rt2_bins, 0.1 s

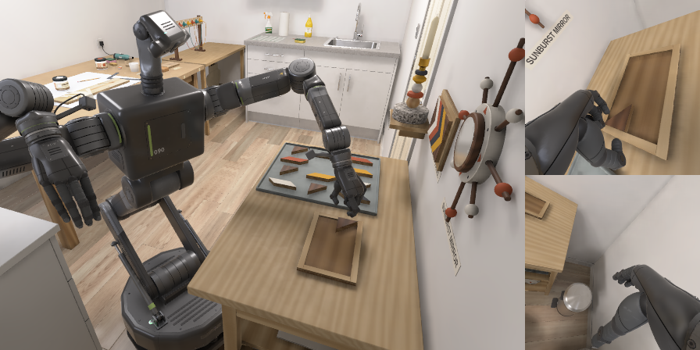R 333 -341 257, 0 0 -100, 100 0 0, 96, tips 15 -12 123, 21 106 124, 4 106 125, -13 107 122, -28 104 102. L 589 279 51, -1 -2 -100, -94 33 0, 30, tips 16 -16 107, 16 -78 107, 6 -43 72, -10 -41 62, -21 -39 57. Base. Camera 964 -464 663, -59 61 -53, 71 71 2

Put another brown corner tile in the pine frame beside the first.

0 128 128 128 128 128 128 0 128 128 128 128 128 128 128 128 128 128 128 128 128 128 128 110 137 129 133 127 128 176 128 128 128 128 128 128 128 128 128 128 128 128 128 128 128 128 128 128
